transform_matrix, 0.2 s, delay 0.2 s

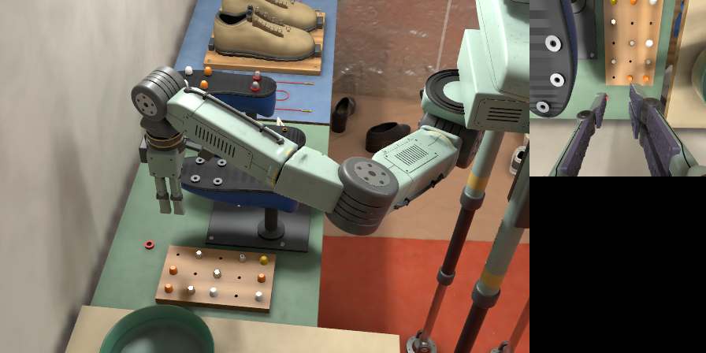R 739 183 961, 0 -1 -100, -2 100 -1, 30. Base. Camera 467 1027 1869, 9 -71 -70, -99 -12 0
matrix: -1.000 -0.017 -0.004 0.739 -0.017 1.000 -0.005 0.183 0.004 -0.005 -1.000 0.961; gripper: 0.030
base: 0.000 0.000 0.000

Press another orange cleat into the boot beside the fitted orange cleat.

matrix: -1.000 -0.018 0.001 0.749 -0.018 1.000 0.001 0.214 -0.001 0.001 -1.000 0.869
